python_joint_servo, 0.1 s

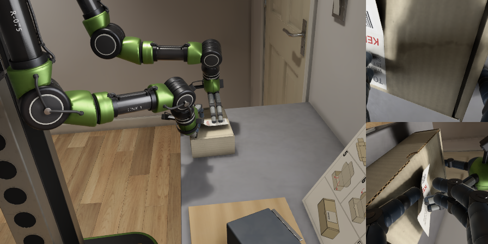R joints -24 -7 90 16 -68 -49, 442 67 882, 32 82 -47, 17 44 88, 15, tips 0 -17 145, 12 15 147, -12 15 146. L joints -6 9 75 -20 -86 -84, 513 167 836, -1 -34 -94, 3 94 -34, 126, tips 0 75 145, 12 -76 145, -12 -77 145. Torso joints 764. Base. Camera 351 -941 1423, 4 88 -47, 99 -9 -9
right.servo_j([-0.424, -0.116, 1.567, 0.282, -1.180, -0.849])
right.gripper.move(0.015)
right.move_thumb(0.000, -0.017, 0.145)
right.move_index(0.012, 0.015, 0.147)
right.move_middle(-0.012, 0.015, 0.146)
left.servo_j([-0.104, 0.161, 1.312, -0.352, -1.505, -1.465])
left.gripper.move(0.126)
left.move_thumb(0.000, 0.075, 0.145)
left.move_index(0.012, -0.076, 0.145)
left.move_middle(-0.012, -0.077, 0.145)
torso.move(0.764)
base.move(0.000, 0.000, 0.000)

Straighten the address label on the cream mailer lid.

right.servo_j([-0.422, -0.114, 1.565, 0.283, -1.182, -0.851])
right.gripper.move(0.014)
right.move_thumb(0.000, -0.016, 0.145)
left.servo_j([-0.109, 0.172, 1.264, -0.361, -1.476, -1.447])
left.gripper.move(0.123)
left.move_index(0.012, -0.074, 0.147)
left.move_middle(-0.012, -0.074, 0.146)
